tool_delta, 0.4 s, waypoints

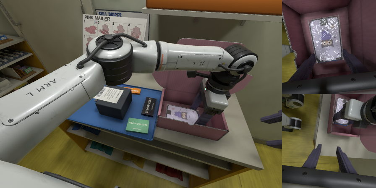R 329 267 134, -10 95 29, 27 -25 93, 50. L 221 399 263, -6 100 1, 25 0 97, 90. Base. Head 16 45. Camera 1217, 0 71 71, 100 0 0

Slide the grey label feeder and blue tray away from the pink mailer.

R500500500 L500500501500500500515 B500500500 E499500
